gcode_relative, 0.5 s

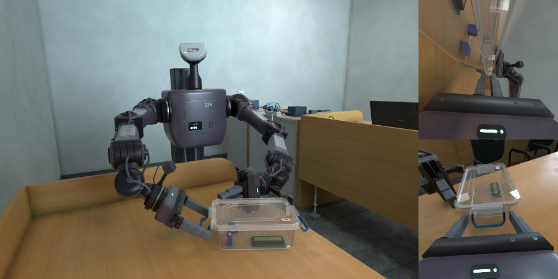R 740 -224 789, 34 80 -50, 92 -39 0, 94. L 684 -152 813, 21 -98 -7, 3 -6 100, 10. Camera 1306 -439 1123, -91 37 -20, 38 92 -3

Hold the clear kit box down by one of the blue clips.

T1 G91 G1 X-2.2 Y1.8 Z1.7
T2 G91 G1 X0.0 Y0.1 Z0.0 A0.0 B0.0 C0.0 S0.5
